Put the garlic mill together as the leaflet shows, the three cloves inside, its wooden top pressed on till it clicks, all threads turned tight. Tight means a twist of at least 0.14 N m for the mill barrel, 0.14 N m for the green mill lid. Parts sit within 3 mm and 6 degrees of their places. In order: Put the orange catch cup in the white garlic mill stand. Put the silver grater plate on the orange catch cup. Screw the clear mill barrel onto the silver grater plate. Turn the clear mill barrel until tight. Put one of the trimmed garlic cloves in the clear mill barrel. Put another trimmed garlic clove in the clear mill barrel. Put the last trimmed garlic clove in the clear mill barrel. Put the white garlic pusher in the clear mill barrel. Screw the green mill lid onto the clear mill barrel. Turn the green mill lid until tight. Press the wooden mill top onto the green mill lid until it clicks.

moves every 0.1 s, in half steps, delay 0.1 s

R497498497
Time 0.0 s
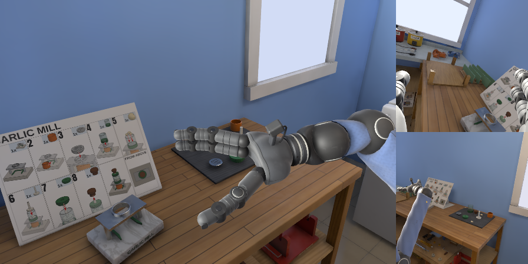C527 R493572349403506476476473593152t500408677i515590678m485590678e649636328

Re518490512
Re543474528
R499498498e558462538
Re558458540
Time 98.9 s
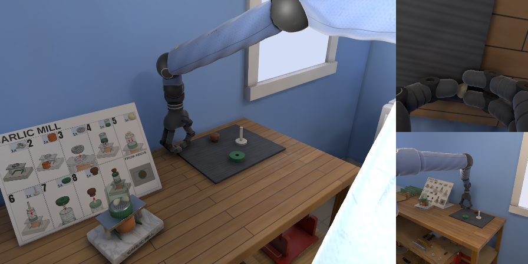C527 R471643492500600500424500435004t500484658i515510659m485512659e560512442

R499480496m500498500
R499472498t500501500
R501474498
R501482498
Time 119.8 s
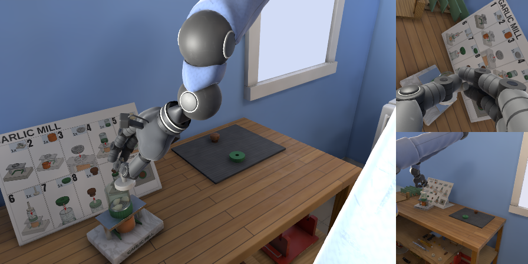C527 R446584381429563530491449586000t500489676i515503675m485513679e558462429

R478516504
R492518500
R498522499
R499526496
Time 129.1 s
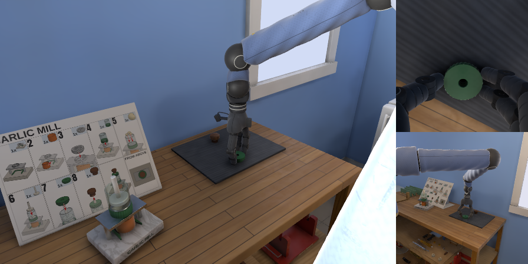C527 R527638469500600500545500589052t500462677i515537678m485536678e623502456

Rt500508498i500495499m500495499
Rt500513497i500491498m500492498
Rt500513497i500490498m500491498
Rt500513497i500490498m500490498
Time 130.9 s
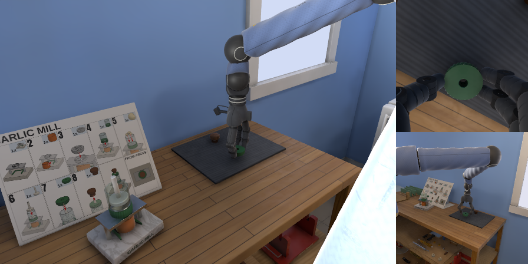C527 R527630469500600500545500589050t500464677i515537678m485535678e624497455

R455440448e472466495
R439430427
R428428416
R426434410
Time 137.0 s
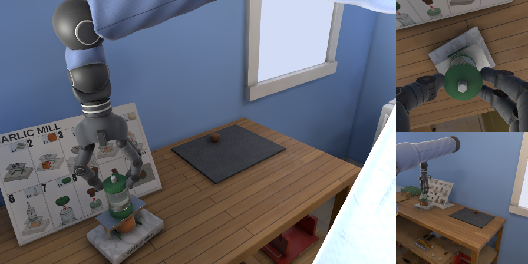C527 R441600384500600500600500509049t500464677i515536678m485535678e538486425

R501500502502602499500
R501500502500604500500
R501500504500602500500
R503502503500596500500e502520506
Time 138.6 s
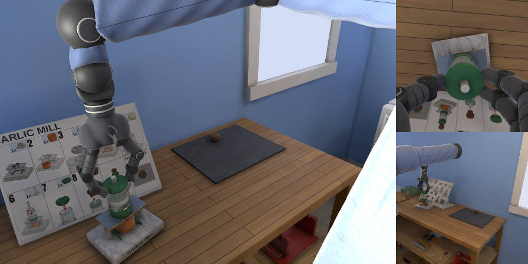C527 R443600385500600499407499463049t500465676i515537678m485536678e540495428

R503500497499588498500t500508499i500491499m500491499e500500500
R502500499500572500500t500503500i500497500m500496500e499492498
R502500499500552500500t500499500i500501500m500501500e497466490
R502500499502528499500t500498500i500502500m500502500
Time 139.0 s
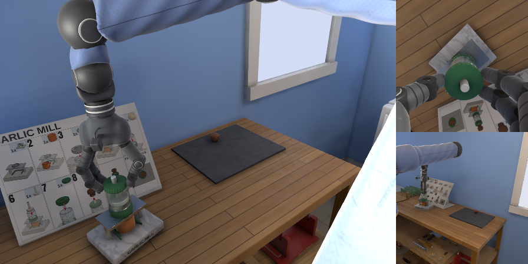C527 R443601384499600500400499506051t500464677i515538678m485536678e539490427

Rt500497500i500503500m500504500e499488496
R502500499500502500500t500496500i500504500m500504500
Rt500492500i500508500m500507500
R501498498500498500500
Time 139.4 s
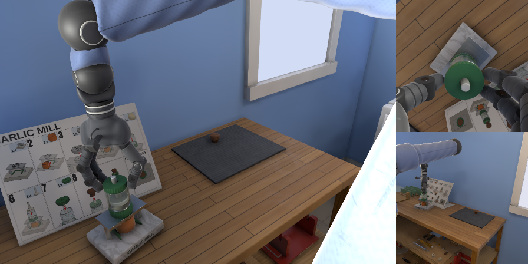C527 R443601385500600500401500510063t500458676i515544678m485542678e539489427

R499496496500486500500t500494500i500503500m500504500e497466488
R499496496500468500500e493452481
R499496498500440500500e495454483
R500498500500414500500i500499500
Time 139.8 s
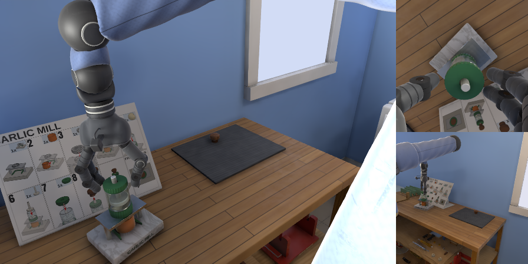C527 R443601384500600500401500486069t500454676i515546678m485545678e538481424

R501498502500406500500
R500498500500410500500
R498496499500412500500
R500498500500406500500
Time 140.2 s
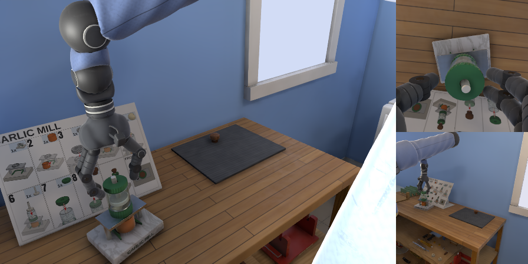C527 R442601385500600500438500421069t500453676i515546678m485545678e537474421

R499498498500400500500
R498498499500398500500
R498496499500394500500
R497498497500394500500e490458470
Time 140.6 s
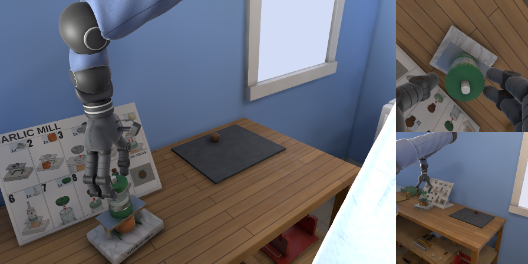C527 R442601385501600500509500400069t500453676i515546678m485545678e536466416

R497498497501394502500
R499496496501392502500e491456465
R499496496498392501500
R499496496500394500500e487458460
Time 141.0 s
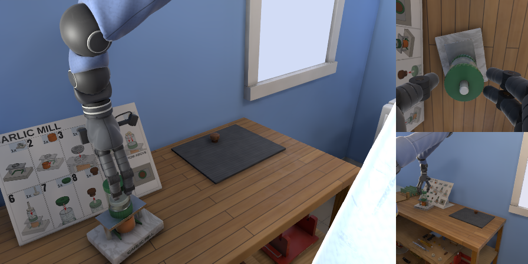C527 R442601385501600500571500429069t500453676i515546678m485545678e533456408

R499498496501394502500
R499498496501394502500e486460456
R501498496500392500500
R503496495500396500500
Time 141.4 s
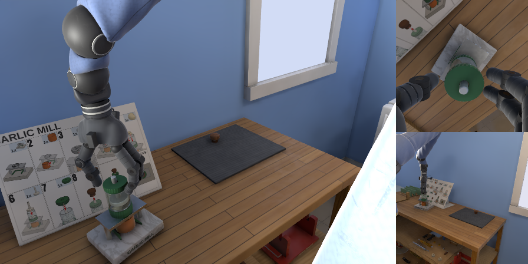C527 R441601384501600501599499510069t500453676i515546678m485545678e530447398

R501496496498406501500e494484479
R501498498498412501500t500505500i500495500m500495500e501504502
R501498498501414502500e504510514
R503498497501416502500t500505500i500495500m500495500e503508512
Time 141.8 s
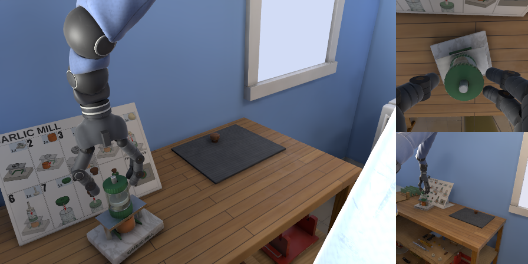C527 R441601384500600500573500569062t500457677i515542678m485541678e529445395

R503498495500430500500t500505500i500495500m500495500e501510512
R503498495500448500500t500505500i500495500m500495500e505522526
R501496498500470500500t500505500i500495500m500495500e507522527
Rt500505500i500499500m500499500
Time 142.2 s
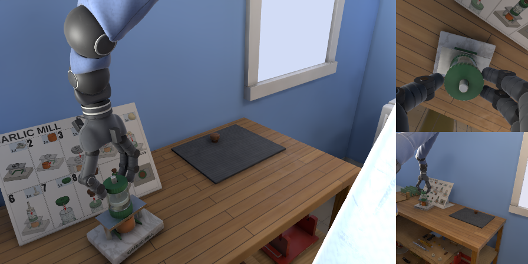C527 R442601384500600500546500589052t500462677i515538678m485537678e531447399

Rt500505500i500501500m500501500
Rt500502500i500498500m500498500
R499498498t500505498i500495499m500494499
R500498500500512500500t500508498i500491499m500491499e503520520
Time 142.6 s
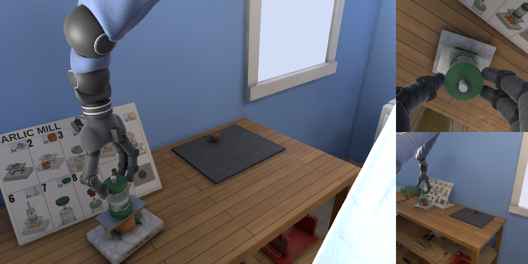C527 R442601384500600500547500589051t500464677i515538678m485537678e531448399

R500498500500528500500i500492499
R500498500500554500500t500508498m500491498
R498498501502582499500t500509498
R498498501502600499500
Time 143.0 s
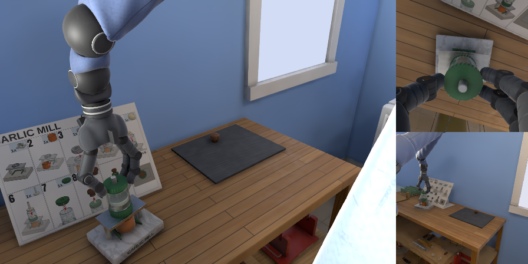C527 R442601384500600500576500565049t500464676i515536678m485536678e532454405

R498498501500606500500
R499498502500608500500
R501498502500608500500
R501498502500608500500e506550531
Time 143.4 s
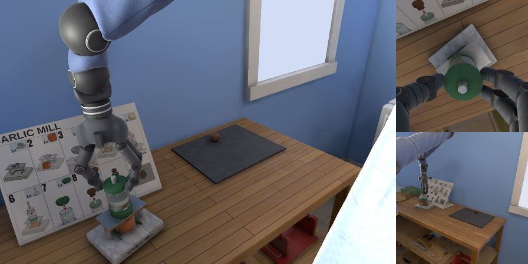C527 R441601384500600500599500484049t500464676i515536678m485536678e535464414

R501498502500608500500
R501498502501606498500
R502498501501606498500
R503498503500604500500e506544523
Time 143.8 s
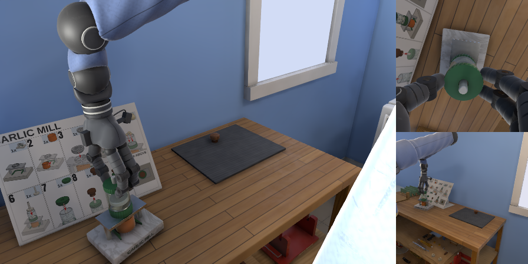C527 R442601385500600500559500419049t500464676i515536678m485536678e536474420

R505498503500604500500
R504498501500602500500
R504498501502602499500
R504500501501602498500e502540514
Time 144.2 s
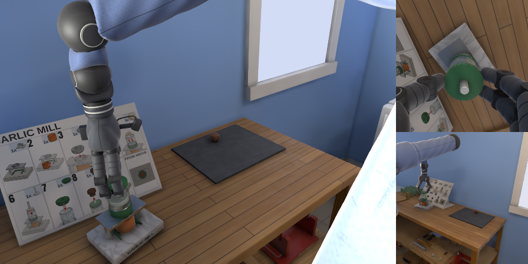C527 R442601385500600500498500400049t500465676i515537678m485537678e538483425

R504498499499604498500
R504498499500604500500
R504500499500604500500e506538513
R504498499500602500500
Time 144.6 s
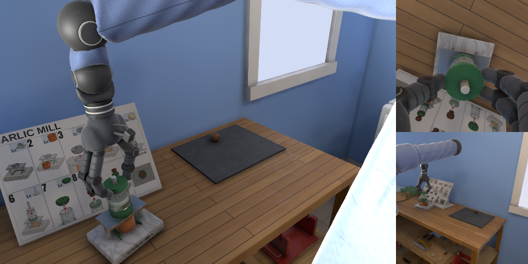C527 R442601385500600499424499435049t500465676i515537678m485537678e539491427

R503498497501600498500
R503498497501594498500i500491498e499526504
R501498498500586500500t500505499i500494499m500493499e500502500
R501498498500568500500t500502500i500498500m500498500e501474496
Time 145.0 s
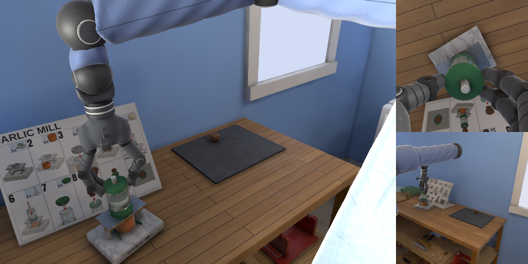C527 R443601384500600499400500496050t500465676i515537678m485537678e539495428

R501498498500546500500t500499500i500501500m500501500e497456488
R502498499500522500500t500498500i500503500m500503500
Rt500497500i500504500m500504500
R502498499500500500500t500495500i500505500m500505500
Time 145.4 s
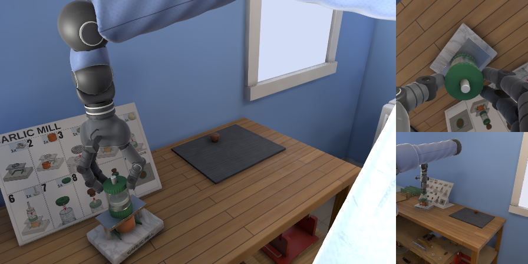C527 R443601384500600499401500510054t500463677i515540678m485539678e539489427

Rt500491500i500508500m500506500
R501498496500498500500i500506500e497490495
R499498496500484500500i500502500e496460486
R499498498500464500500e495452483
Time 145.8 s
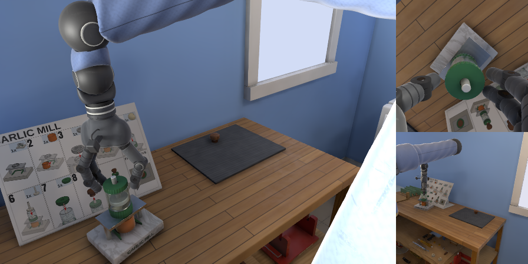C527 R443601385500600499400500506068t500454677i515546678m485545678e539485426

R500496500500436500500
R500498500500414500500e496464485
R498498501501408502500
R500498500501410502500
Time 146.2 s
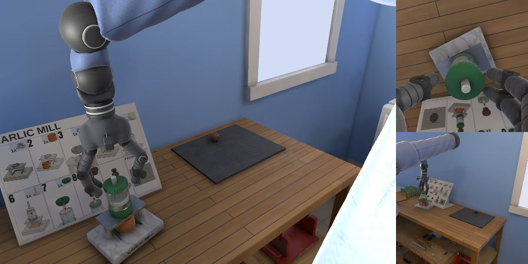C527 R443601385500600500417500445069t500454677i515545678m485545678e538476422

R500498500500410500500e498484492
R499496498500406500500
R498498499500400500500
R498498499500396500500e491460473
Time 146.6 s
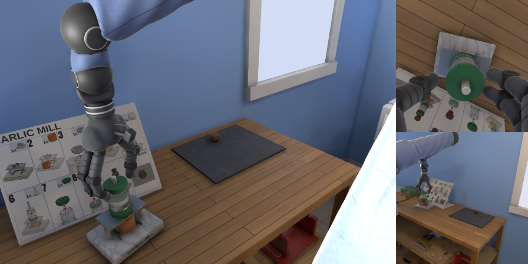C527 R442601385500600499464500407069t500454677i515545678m485545678e537471419

R497498497500396500500
R497496497501394502500e489456468
R497496497501394502500
R499496498500394500500
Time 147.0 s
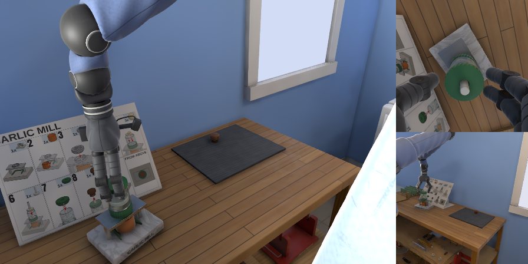C527 R442601385500600500540500408069t500454677i515545678m485545678e534461411

R501498496500394500500e486460462
R499498496501394502500
R499498496501394502500e486458456
R499496496500392500500
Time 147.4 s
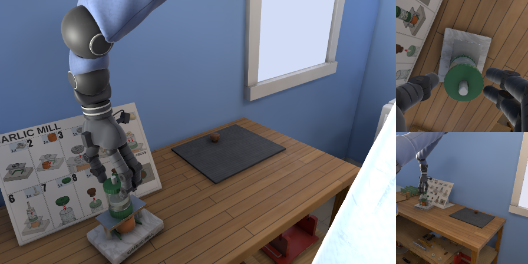C527 R441602385500600501596500472069t500454677i515545678m485545678e531451402

R501496496500390500500
R501498496498396501500
R501498498499408502500e498494494
R503498495501414502500t500505500i500495500m500495500e501504504
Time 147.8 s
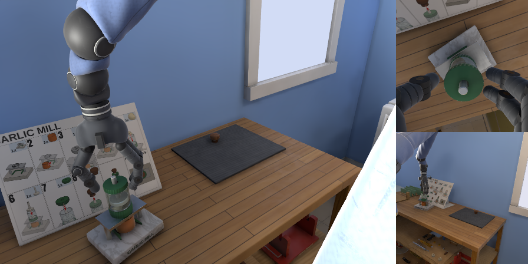C527 R441601384500600500590500544069t500454677i515545678m485545678e529445395

R503498497500416500500e502506506
R503496495500416500500t500505500i500495500m500495500e499504502
R501496498500430500500t500505500i500494500m500495500e504508514
R501498498500450500500t500505500i500494500m500495500e507520525
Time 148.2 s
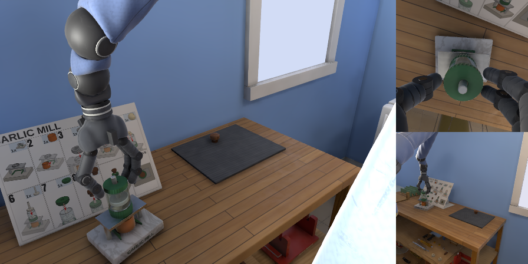C527 R442601384500600500553500585056t500460677i515539679m485539678e529445396

R501498498500472500500t500505500i500494500m500495500e507522525
Rt500505500i500494500m500499500
Rt500501500i500499500
Rt500504499i500497499m500497499
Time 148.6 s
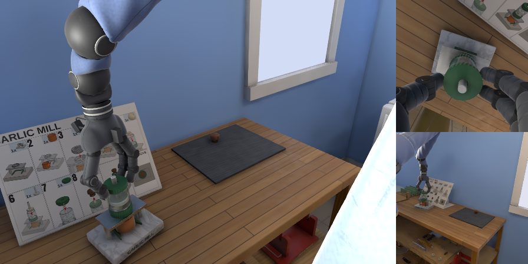C527 R442601384500600500546500589052t500462677i515536679m485538678e530448399

Rt500507498i500495498m500494499
R499498498500508500500t500509498i500492498m500492499e503518518
R499498498500520500500e505526528
R500498500500538500500t500509498i500492498m500492498
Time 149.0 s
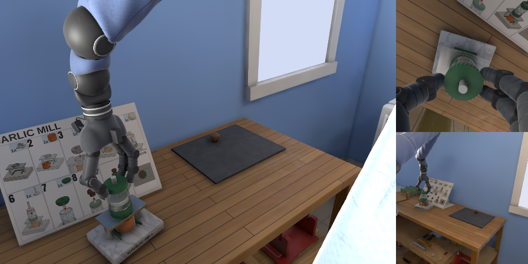C527 R442601384500600500552500585050t500464676i515536678m485537678e531450401

R500498500500556500500
R500498500500576500500
R498498501500594500500m500493499
R498498501500604500500
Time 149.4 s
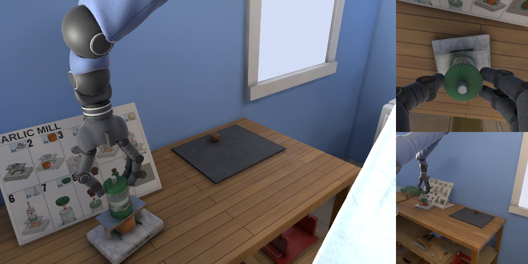C527 R441601384500600500592500538050t500464676i515536678m485537678e533457409

R498498501502608499500e507546533
R501498502502608499500
R501498502502606499500
R501498502499606498500
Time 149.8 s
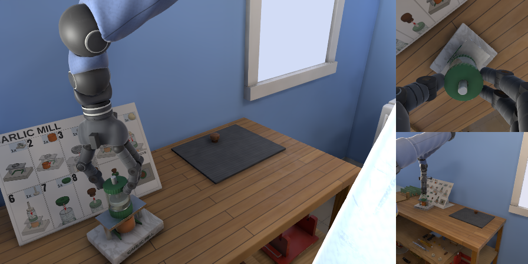C527 R441602384500600500596500471050t500464676i515536678m485537678e535467416

R501498502499606498500e507546527
R502498501500606500500
R502498501502602499500
R504498501501602498500
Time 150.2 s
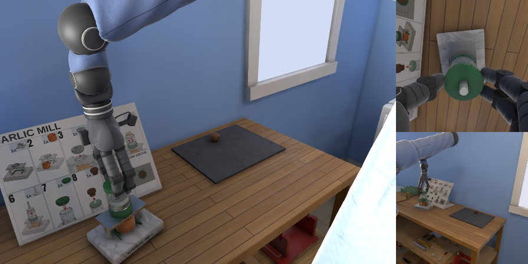C527 R442602385500600500548500412050t500464676i515536678m485537678e537477422

R504498501499602498500e505540517
R504498501500602500500
R504498499502602499500
R504498499502602499500
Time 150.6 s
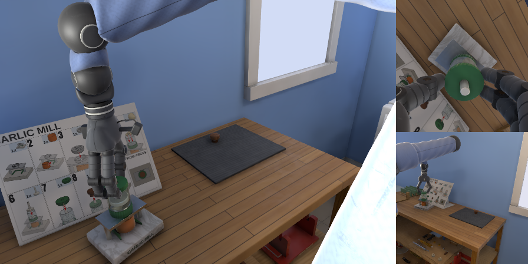C527 R442602385500600499476499403050t500465676i515537678m485538678e539485425

R504498499499602498500e503536512
R504498499499602498500
R503498497500602500500t500507498m500491498
R503498497502600499500
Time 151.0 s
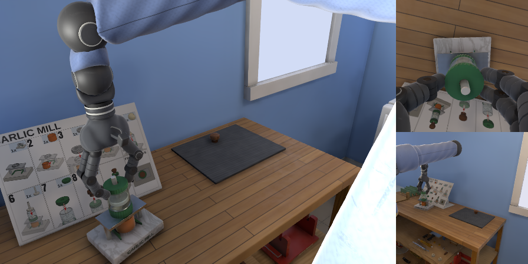C527 R443602385499600499411499454050t500465676i515537678m485538678e540493428

R501498498500592500500e498502499
R501498498500578500500e497456488
R501496498500560500500e496444485
R502496499500540500500e496450485
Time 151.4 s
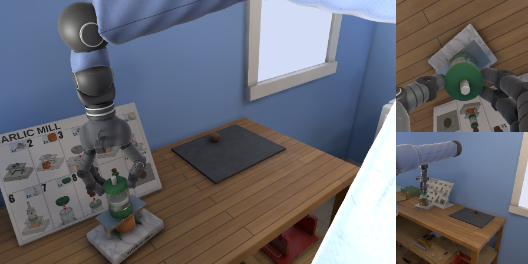C527 R443602384500600500400500503050t500464676i515536678m485537678e539488426

R502498501500524500500e499466490
R502498501
hold
hold
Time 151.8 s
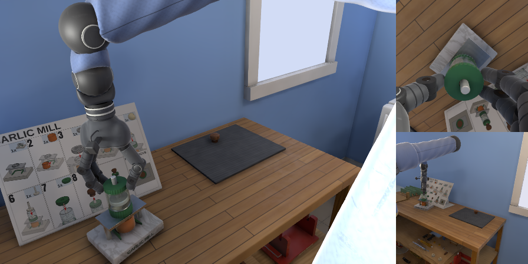C527 R443602384500600500400500510050t500464676i515537678m485537678e539483425

R502498499500502500500
R499498498500510500500t500513497i500488498m500489498e496486493
R499496498500518500500t500514497i500487498m500488498e494472487
R499496496500522500500t500515497i500487498
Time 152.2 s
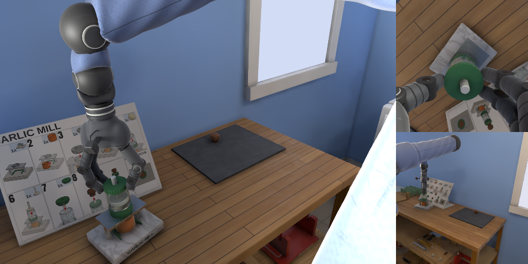C527 R442602384500600500401500516050t500464676i515536678m485537678e538480424

R497496497500522500500
Rm500487497
R500498500500506500500t500515496
hold
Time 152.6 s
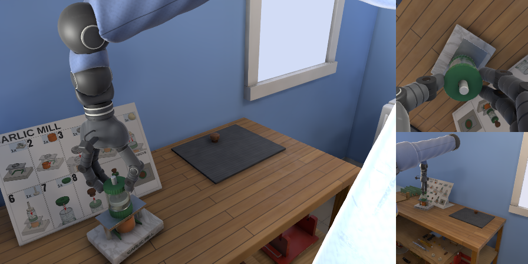C527 R442602384500600499403500525050t500463677i515535678m485537678e538481423

hold
Rt500508498i500495499m500494499
Rt500500501i500499500m500499500
Rt500498500i500502500m500501500
Rt500497500i500503500m500503500
Rt500497500i500504500m500504500
Rt500493500i500509500m500508500
Rt500493500m500506500
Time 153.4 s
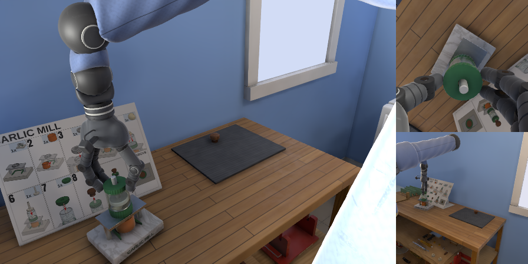C527 R442602384500600499403500526057t500460677i515538678m485540678e538481424

hold
hold
hold
R499486498
